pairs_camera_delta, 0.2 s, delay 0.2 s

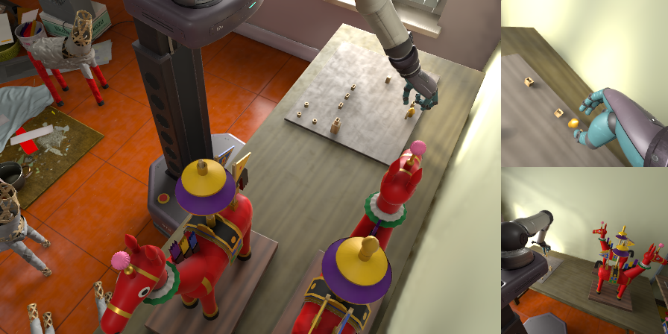R 518 -201 1279, -1 58 81, 95 26 -18, 37, tips 14 21 125, 24 73 126, 6 73 126, -10 40 66, -21 39 60. Base. Camera 1672, 0 -58 -81

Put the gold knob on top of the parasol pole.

position x=+0 y=+14 z=+20 rotation rx=+0.0 ry=+0.3 rz=-0.2 grip=+1 thumb thumb_x=+0 thumb_y=-1 thumb_z=+0 ring ring_x=+0 ring_y=+0 ring_z=+0 little little_x=+0 little_y=+0 little_z=+0 | base forward=+0 left=+0 turn_left=+0.0
